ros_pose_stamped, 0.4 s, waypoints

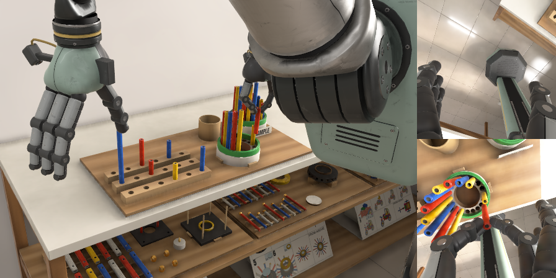R 387 -330 159, -4 -6 -100, -60 -80 7, 7, tips 0 -13 144, 23 78 145, 0 11 146, -23 82 144. L 389 290 324, 0 0 -100, 0 -100 0, 126, tips 0 76 145, 23 -74 147, 0 -74 147, -23 -74 147. Base. Camera -40 701 633, 43 -78 -46, -86 -51 5
right_pose: {position: {x: 0.3873, y: -0.3299, z: 0.1593}, orientation: {x: 0.948, y: -0.316, z: -0.010, w: 0.034}}
right_gripper: {position: 0.0066}
right_thumb: {thumb_x: 0.0000, thumb_y: -0.0128, thumb_z: 0.1441}
right_index: {index_x: 0.0230, index_y: 0.0783, index_z: 0.1451}
right_middle: {middle_x: 0.0000, middle_y: 0.0115, middle_z: 0.1457}
right_ring: {ring_x: -0.0230, ring_y: 0.0818, ring_z: 0.1439}
left_pose: {position: {x: 0.3886, y: 0.2903, z: 0.3236}, orientation: {x: 1.000, y: 0.000, z: -0.001, w: 0.000}}
left_gripper: {position: 0.1261}
left_thumb: {thumb_x: 0.0000, thumb_y: 0.0757, thumb_z: 0.1449}
left_index: {index_x: 0.0230, index_y: -0.0741, index_z: 0.1465}
left_middle: {middle_x: 0.0000, middle_y: -0.0741, middle_z: 0.1465}
left_ring: {ring_x: -0.0230, ring_y: -0.0741, ring_z: 0.1465}
base: {forward: 0.0000, left: 0.0000, turn_left: 0.000}

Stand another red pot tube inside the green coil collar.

right_pose: {position: {x: 0.3884, y: -0.3303, z: 0.1233}, orientation: {x: 0.948, y: -0.317, z: -0.010, w: 0.033}}
right_gripper: {position: 0.0000}
right_thumb: {thumb_x: 0.0000, thumb_y: -0.0035, thumb_z: 0.1404}
right_index: {index_x: 0.0230, index_y: 0.0779, index_z: 0.1453}
right_middle: {middle_x: 0.0000, middle_y: -0.0022, middle_z: 0.1401}
right_ring: {ring_x: -0.0230, ring_y: 0.0817, ring_z: 0.1440}
left_pose: {position: {x: 0.3886, y: 0.2908, z: 0.3234}, orientation: {x: 1.000, y: 0.000, z: -0.001, w: 0.000}}
base: {forward: 0.0000, left: -0.0002, turn_left: 0.001}
